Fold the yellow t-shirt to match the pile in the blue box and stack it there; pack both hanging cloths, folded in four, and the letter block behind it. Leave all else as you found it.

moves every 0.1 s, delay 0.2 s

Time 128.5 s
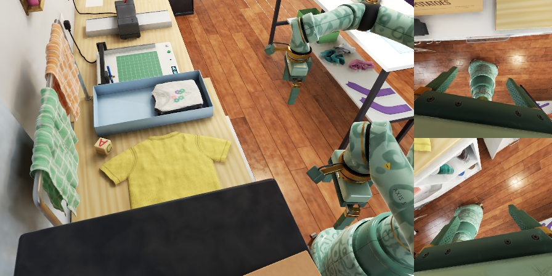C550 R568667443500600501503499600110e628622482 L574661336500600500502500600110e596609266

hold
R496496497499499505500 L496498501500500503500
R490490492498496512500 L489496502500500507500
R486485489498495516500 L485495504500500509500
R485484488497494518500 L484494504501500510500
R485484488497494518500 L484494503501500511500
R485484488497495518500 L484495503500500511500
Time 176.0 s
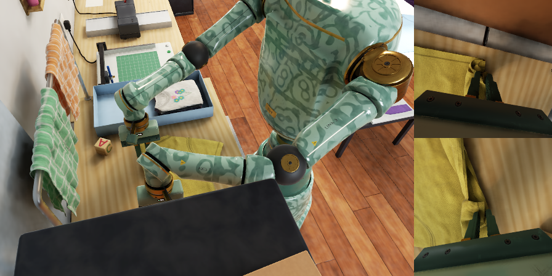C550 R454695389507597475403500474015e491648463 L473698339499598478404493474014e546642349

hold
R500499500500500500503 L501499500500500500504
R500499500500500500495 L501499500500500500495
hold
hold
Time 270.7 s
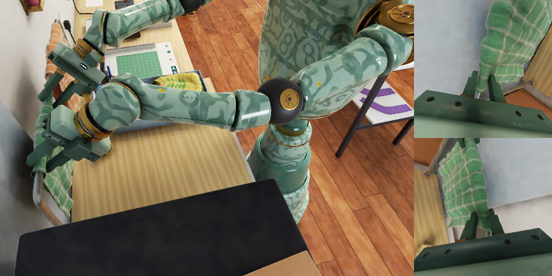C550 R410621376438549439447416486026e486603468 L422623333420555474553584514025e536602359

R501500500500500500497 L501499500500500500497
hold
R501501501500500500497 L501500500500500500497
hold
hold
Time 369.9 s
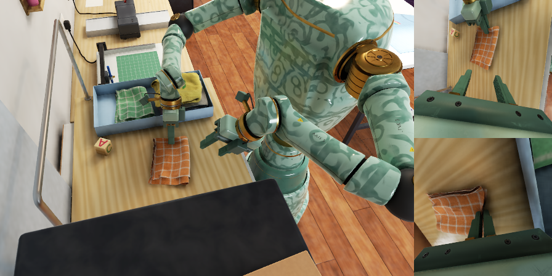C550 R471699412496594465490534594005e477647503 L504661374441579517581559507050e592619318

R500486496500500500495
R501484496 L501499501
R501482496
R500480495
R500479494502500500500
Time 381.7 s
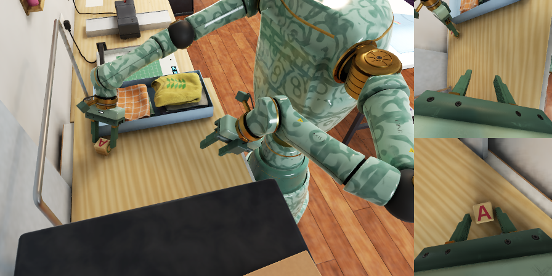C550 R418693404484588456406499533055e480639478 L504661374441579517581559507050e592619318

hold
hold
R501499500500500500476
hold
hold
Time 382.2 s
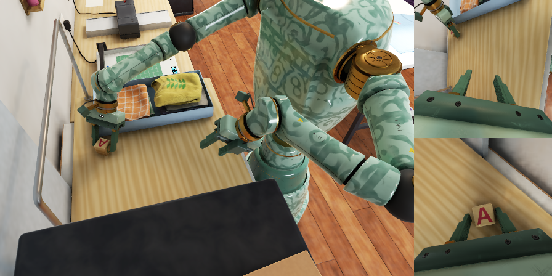C550 R418696403484588456406499533053e481639475 L504661374441579517581559507050e592619318

hold
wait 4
R501490501
R501481501
R501478501
R502480501
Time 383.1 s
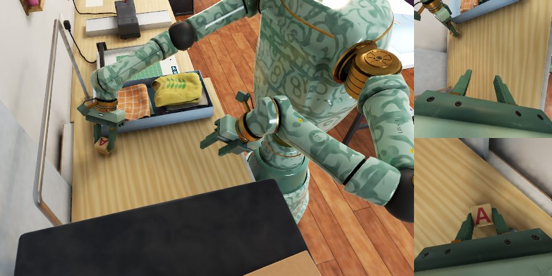C550 R418692403484588456406499533039e479638477 L504661374441579517581559507050e592619318

R501481502
R501483502
R501487502
R501490503
R500492505499505500500
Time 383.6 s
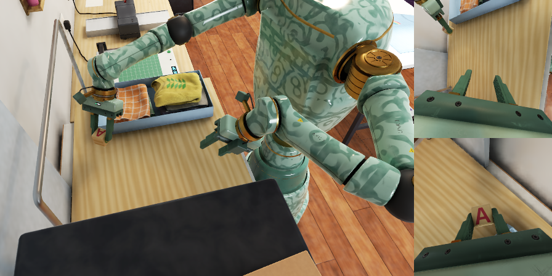C550 R419683404484588456406499533039e477636481 L504661374441579517581559507050e592619318

R499494509499510499500
R498495514500512499500e496500518
R498495518500511500500e495499521
R497495522500511500500
R496497524500512500500
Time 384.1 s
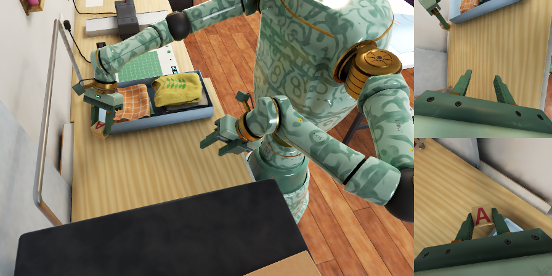C550 R418679410477588459412500548039e475636489 L504661374441579517581559507050e592619318

R495497525500512500500
R495497526500511500500
R495498525500511499500
R495499523500512499500
R494500521500513500500
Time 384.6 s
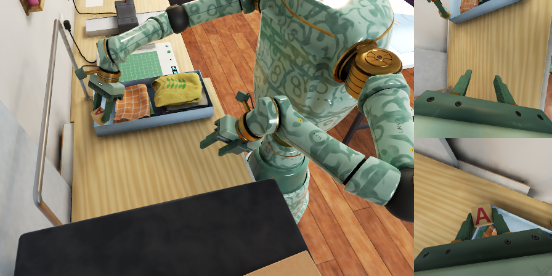C550 R415678424468588465425500567039e474637502 L504661374441579518581559507050e592619318

R494500520500513500500
R494501520500513500500
R495501520501513500500
R495502520501514500500
R494503520500514500500
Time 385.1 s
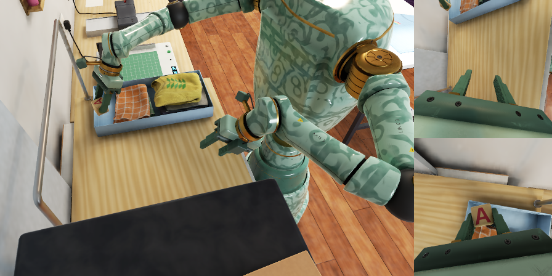C550 R412678435461588474444500583039e474637508 L504661374441579517581559507050e592619318

R494504520500514500500
R495504520500513500500
R495505519500513500500
R494505518500513500500
R496503511500508500500
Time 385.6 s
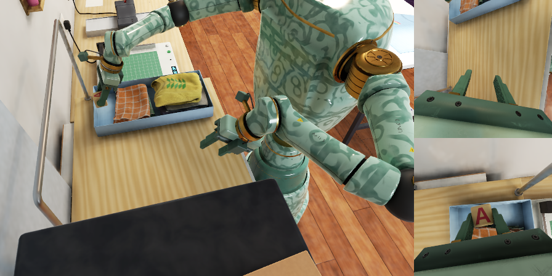C550 R409680444456588483465500594039e474638512 L504661374441579517581559507050e592619318

hold
R501499500
R501499500
R501500500
R503504500
R505507500
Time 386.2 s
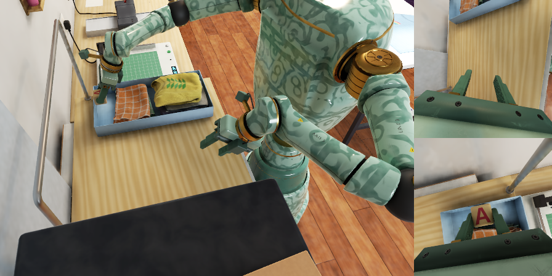C550 R407682448454588488474500597039e475638513 L504661374441579517581559507050e592619318

R505509501
R505509501
R503509500
R501509500
R501509500
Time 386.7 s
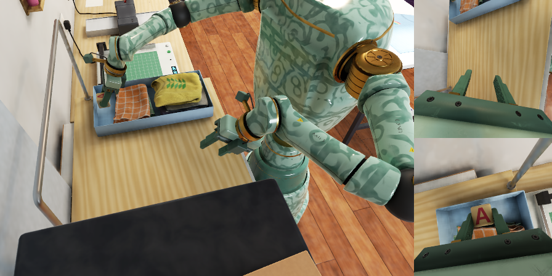C550 R409687448454588488474500597039e476641514 L504661374441579517581559507050e592619318

R501509500500499500500
R501509499
R501508499
R500508500
R500508500e500500500
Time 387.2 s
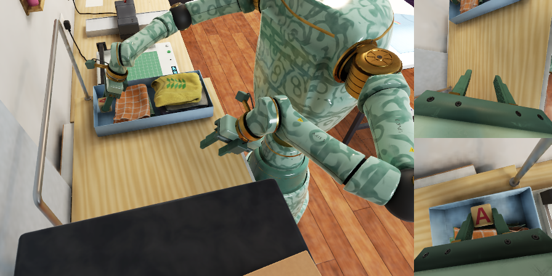C550 R410692448455588487474500596039e476643514 L504661374441579517581559507050e592619318

R501505500
hold
hold
R500499500500500500519
hold
hold
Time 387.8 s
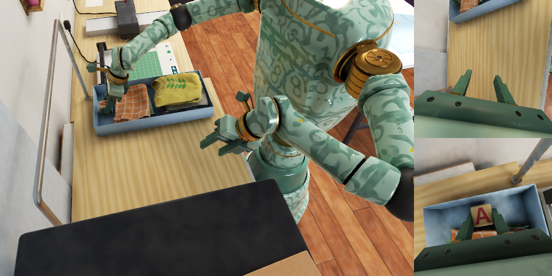C550 R410694448454588488474500596039e476643514 L504661374441579517581559507050e592619318

hold
R501499501
R501495501
R502491501
R503485501
R504480501
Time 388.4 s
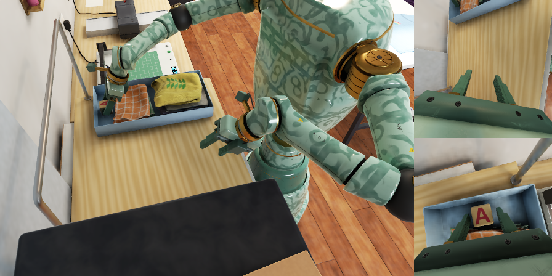C550 R410694448454588488474500596058e476643514 L504661374441579517581559507050e592619318

R505477501
R505477502
R506478502500500498500
R508479502501501497500
R510479503501501497500
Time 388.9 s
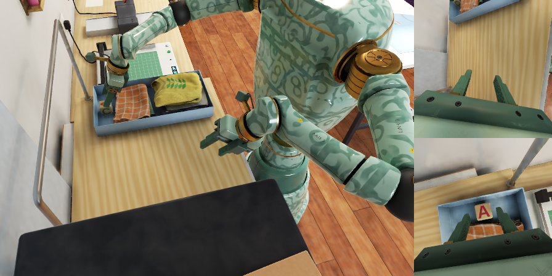C550 R412682449455588487473500596058e475638517 L504661374441579517581559507050e592619318

R512479503501500497500
R514479503501500496500
R515478504501500496500
R516478505501500496500
R516479504501501496500
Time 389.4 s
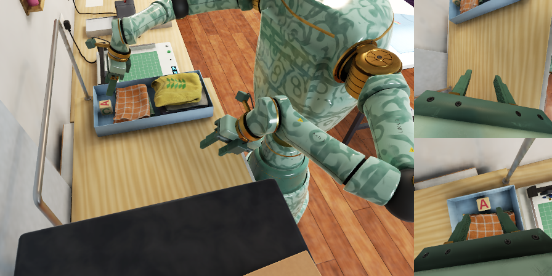C550 R418671450460591489474500597058e474632519 L504661374441579517581559507050e592619318

R511487503
R504496501
hold
hold
R510497503501500498500
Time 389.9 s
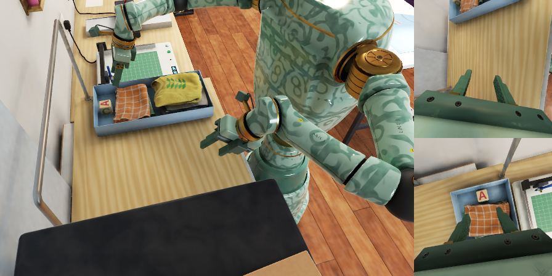C550 R424664452463593490475500597058e473629521 L504661374441579517581559507050e592619318

R520494506501500496500
R523494508501500496500
R523495508501500495500
R523494507501500495500
R523494507501500495500
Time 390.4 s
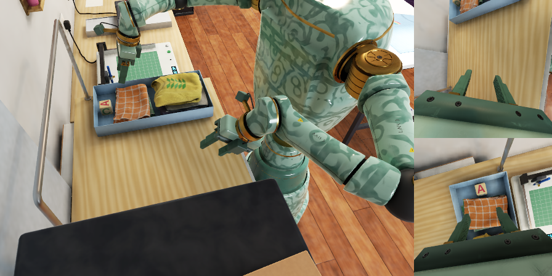C550 R431662454468594492475500597058e474626525 L504661374441579517581559507050e592619318

R523494507502500495500
R523494507502500495500
R523494507501500495500
R523494507501500495500
R523495507501500495500
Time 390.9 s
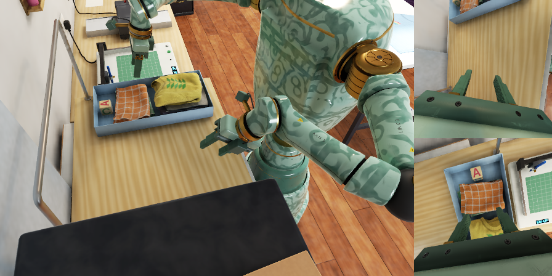C550 R442659458475597494475500597058e474623529 L504661374441579517581559507050e592619318

R523494507501500495500
R523494507502500495500
R523494507502500495500
R523494507501500495500
R522494507501500495500
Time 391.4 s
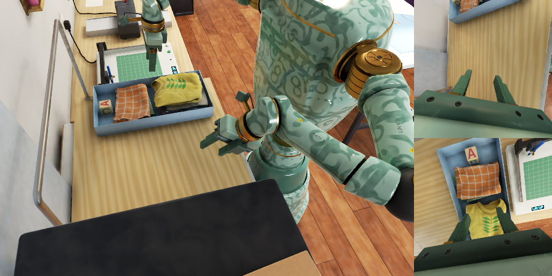C550 R456656462484599496475500597058e476617534 L504661374441579517581559507050e592619318

R522493507501500495500
R521494507501500496500
R513496504501500497500
R505499501
hold
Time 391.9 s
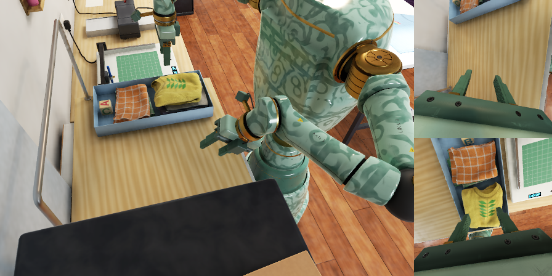C550 R467653465492600498475500597058e477613537 L504661374441579517581559507050e592619318

R500500500
hold
hold
hold
hold
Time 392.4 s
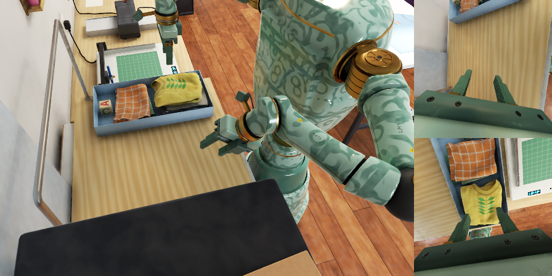C550 R468653465493600498475500597058e477613537 L504661374441579517581559507050e592619318

hold
hold
hold
hold
hold
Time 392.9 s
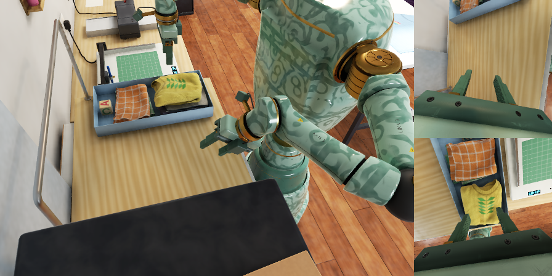C550 R468653465493600498475500597058e477613537 L504661374441579517581559507050e592619318

done
